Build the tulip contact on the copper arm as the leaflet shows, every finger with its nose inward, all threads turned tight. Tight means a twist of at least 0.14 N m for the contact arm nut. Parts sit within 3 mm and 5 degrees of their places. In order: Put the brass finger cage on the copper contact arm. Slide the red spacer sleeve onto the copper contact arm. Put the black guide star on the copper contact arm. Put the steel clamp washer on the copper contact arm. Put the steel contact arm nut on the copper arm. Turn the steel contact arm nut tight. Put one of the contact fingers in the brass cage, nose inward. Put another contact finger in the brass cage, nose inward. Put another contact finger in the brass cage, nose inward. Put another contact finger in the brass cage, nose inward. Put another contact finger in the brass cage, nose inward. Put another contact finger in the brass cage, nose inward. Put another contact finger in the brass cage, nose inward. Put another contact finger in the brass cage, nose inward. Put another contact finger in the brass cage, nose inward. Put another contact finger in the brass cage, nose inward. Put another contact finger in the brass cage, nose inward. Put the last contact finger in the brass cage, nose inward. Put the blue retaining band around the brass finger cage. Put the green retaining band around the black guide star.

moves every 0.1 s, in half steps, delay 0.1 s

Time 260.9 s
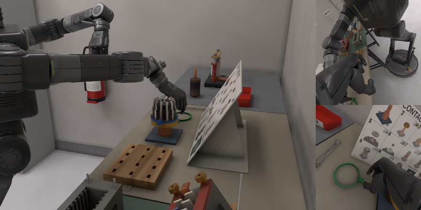C521 R518618545505599513593500463013t515527624i515567625m506543574r490540566l478539559e475552472 L436569552500600500507500600029t516484607i516422608m506457574r490460566l479461559e374539606

R501540503e485542509
R502550504e479552510
R503544502503500499500t500502500i500497500e482546512
R502522501t500504500i500495500e488526507
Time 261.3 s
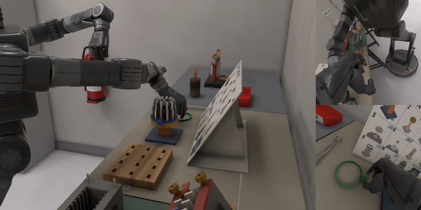C521 R518625546505599513593500463013t515527624i515567625m506543574r490540566l478539559e473559474 L436569552500600500507500600029t516484607i516422608m506457574r490460566l479461559e374539606

R498506499t500504500i500495500
R498498496500500500500t500504500i500494500
Rt500504500i501494500
R499498497t500504500i501494500
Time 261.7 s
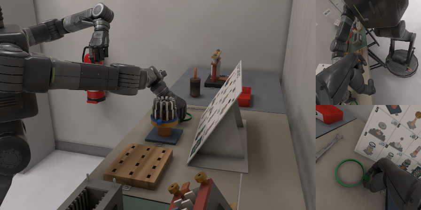C521 R519628546505599513593500463006t515531624i515561626m506543574r490540566l478539559e472562474 L436569552500600500507500600029t516484607i516422608m506457574r490460566l479461559e374539606

Rt500507498i501491497
Rt502523491i504477489m500500498r500500497l501500498
Rt505537482i508465479m501500497
Rt505540478i507462476r500500497l501500497
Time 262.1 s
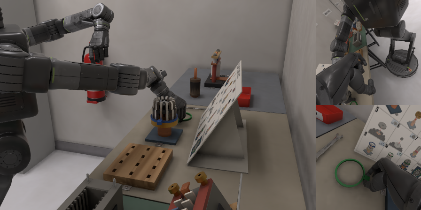C521 R519628546505599513593500463003t515533624i517558625m506543574r490540565l479539559e472562474 L436569552500600500507500600029t516484607i516422608m506457574r490460566l479461559e374539606

R499494497t506540478i507462476m500500497r500500497
R499482497m500500497r500500497l500500498
R499468497t507539479m500500497r500500497l500500498e504496493
R499454494m500500497r500500497l500501498e509492489
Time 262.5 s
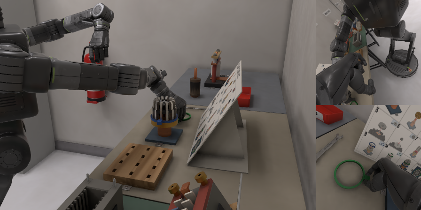C521 R519627547505599513593500463001t514534624i516558625m506543570r490540561l479539556e472561474 L436569552500600500507500600029t516484607i516422608m506457574r490460566l479461559e374539606

R499444494
R499416494504498498500m500500497r500501497l500501498
R497394493
R496380488506498499500m500500497l500501498
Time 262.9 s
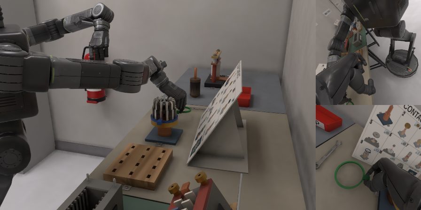C521 R519615546506599514593500464001t514534624i516558625m507543566r490540558l479540553e475558471 L436569552500600500507500600029t516484607i516422608m506457574r490460566l479461559e374539606

R493376481506498499500m500501498r499501499e526430474
R487388461506500499500e531432456
R477408440506502499500e533448438
R467438412506504499500t508539479m500501499r500502499
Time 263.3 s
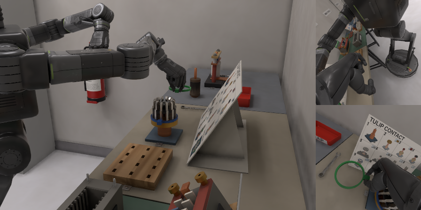C521 R517590542507598518593500465002t514534624i516558625m507544563r490542556l478541551e481544463 L436569552500600500507500600029t516484607i516422608m506457574r490460566l479461559e374539606

R461464391506504499500
R458486382
R455496382503500499500e522494390
R456504385504494501500e513492389
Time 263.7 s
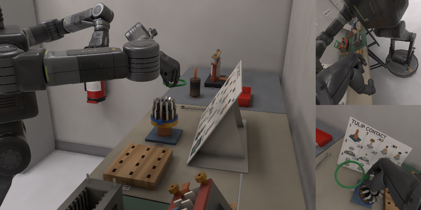C521 R509581522509597521593500463002t515534624i516558625m507545563r490543556l478541551e488542442 L436569552500600500507500600029t516484607i516422608m506457574r490460566l479461559e374540606

R459510394504490501500
R467522419503490499500
R479522448503494499500
R489516476
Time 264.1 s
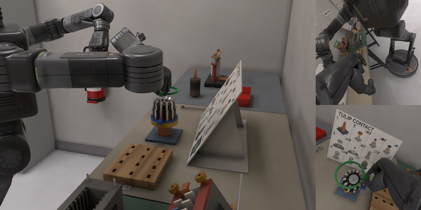C521 R501583501509596525595500468002t515534624i516558625m507545563r490543556l478541551e490542421 L436569552500600500507500600029t516484607i516422608m506457574r490460566l479461559e374539606

R495506492499498502500
hold
hold
hold
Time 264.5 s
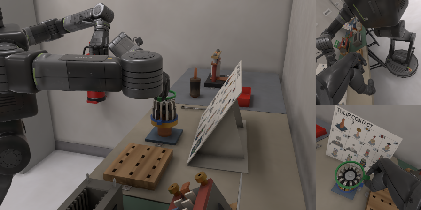C521 R500586498508597525595500469002t515534624i516558625m507545563r490543556l478541551e489543417 L436569552500600500507500600029t516484607i516422608m506457574r490460566l479461559e374539606

hold
R498502499501508498500
R497508501501516498500e502492518
R497514501500512500500e502486516
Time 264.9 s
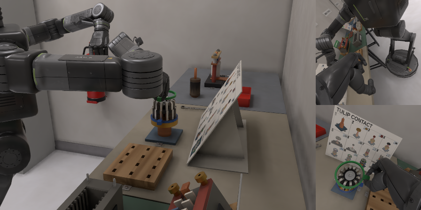C521 R500586498509596525595500468002t515534624i516558625m507545563r490543556l478541551e489543418 L436569552500600500507500600029t516484607i516422608m506457574r490460566l479461559e374539606

R497512501e500490507
R498514499e499498504
R499514497t509539479
R498512496
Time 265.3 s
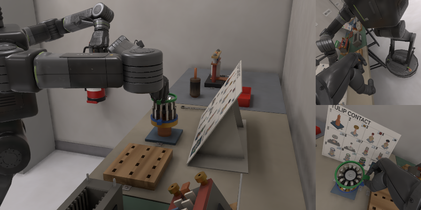C521 R499589499510597524593500463002t515534624i516558625m507545563r490543556l478541551e489541420 L436568552500600500507500600029t516484607i516422608m506457574r490460566l479461559e374539606

hold
hold
hold
R499506497497492498500
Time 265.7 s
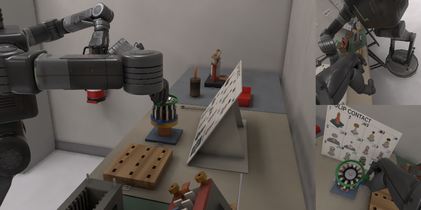C521 R499591499510597524593500463003t517534624i516558625m507545563r490543556l478541551e490542420 L436569552500600500507500600029t516484607i516422608m506457574r490460566l479461559e374540606

R499516497494486498500
R499520497496488499500
R499518497
R499512497
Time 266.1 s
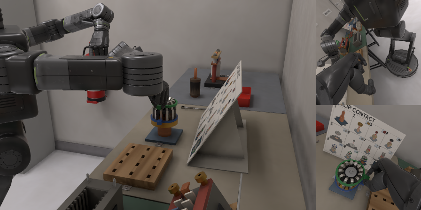C521 R499594498509597522595498469003t517534624i516558625m507545563r490543556l478541551e489543419 L436569552500600500507500600029t516484607i516422608m506457574r490460566l479461559e374540606

R499508497
hold
hold
hold
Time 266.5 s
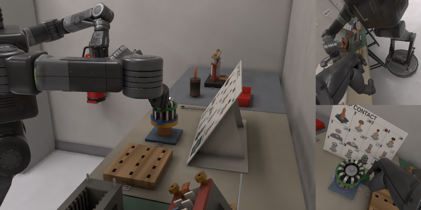C521 R499596498509597522595498470003t517534624i516558625m507545563r490543556l478541551e489545419 L436569552500600500507500600029t516484607i516422608m506457574r490460566l479461559e374540606

Rt502521492i504479491
Rt500501500i500499500
R498498499t500499500i500501500
Rt501499500i500501500
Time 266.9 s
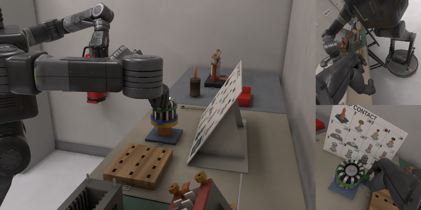C521 R499596498509597522595498470004t516533624i516559626m507545563r490543556l478541551e489545419 L436569552500600500507500600029t516484607i516422608m506457574r490460566l479461559e374540606

Rt501499499i500501499
Rt501498499i500502499
Rt500497499i499504499
Rt500498500i500503500
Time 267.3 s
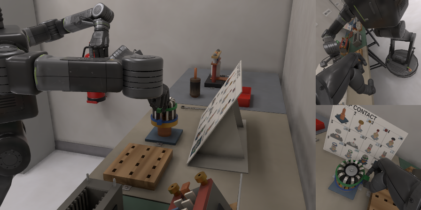C521 R499596498509597522595498470008t517530624i516561625m507545563r490543556l478541551e489545419 L436569552500600500507500600029t516484607i516422608m506457574r490460566l479461559e374540606

Rt499499501m500500502r500499502l501498502
Ri500500501m500498507r500498506l500498505
R497496493t498498500i499503500m500499505r500499504l500498505
R494494484t499498500m500499506r500497504
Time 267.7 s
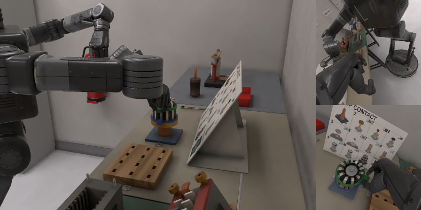C521 R499596498509597522595498470011t517528624i516564625m507544565r490542558l479540553e489545419 L436569552500600500507500600029t516484607i516422608m506457574r490460566l479461559e374540606

R494486480i500502500m500500505r500498504l501500502
R495476482m499500505l501500502
R496458488t499496500i500504500m499500502
R495438490500502500500m500500502r500500502l500500502e500464493
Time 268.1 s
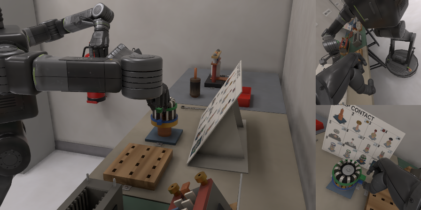C521 R499594495509597522595498470014t516526624i515567625m507543572r490539564l479539557e489544416 L436569552500600500507500600029t516484607i516422608m506457574r490460566l479461559e374540606

R492422480500506500500m500500501r500501502e496440488
R488416463500510500500e489418476
R485434454t500499500e485428464
R485466457500496500500e486464455
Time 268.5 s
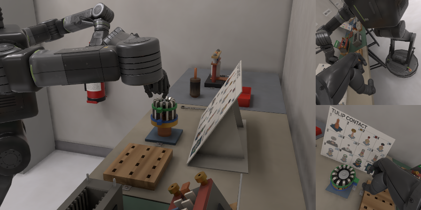C521 R497579491510597522594498466019t515523624i515571625m506543574r490540566l478539559e488532413 L436569552500600500507500600029t516484607i516422608m506457574r490460566l479461559e374539606

R491492470500490500500
hold
hold
hold
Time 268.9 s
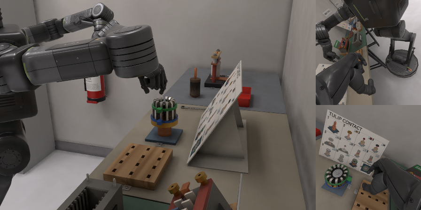C521 R495575485509597522595498469020t515522624i515571625m506543574r490540566l478539559e486528406 L436569552500600500507500600029t516484607i516422608m506457574r490460566l479461559e374539606

hold
hold
hold
R497498498
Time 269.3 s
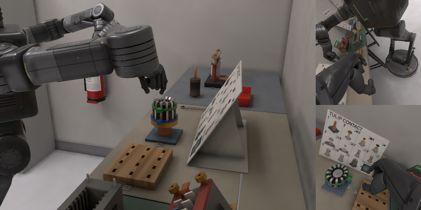C521 R495575485509597522595498469020t515522624i515571625m506543574r490540566l478539559e486528406 L436569552500600500507500600029t516484607i516422608m506457574r490460566l479461559e374539606

R497498498
hold
hold
hold
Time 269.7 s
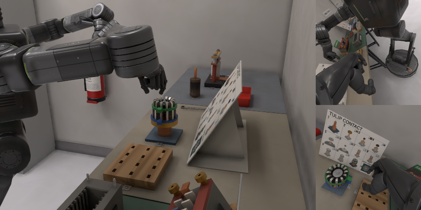C521 R495575485509597522595498469020t515522624i515571625m506543574r490540566l478539559e486528406 L436569552500600500507500600029t516484607i516422608m506457574r490460566l479461559e374539606

hold
hold
hold
hold
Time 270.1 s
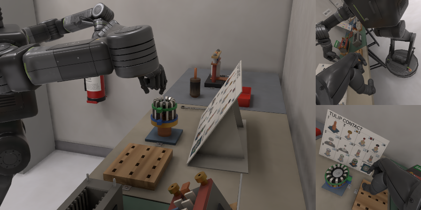C521 R495575485509597522595498469020t515522624i515571625m506543574r490540566l478539559e486528406 L436569552500600500507500600029t516484607i516422608m506457574r490460566l479461559e374539606

done
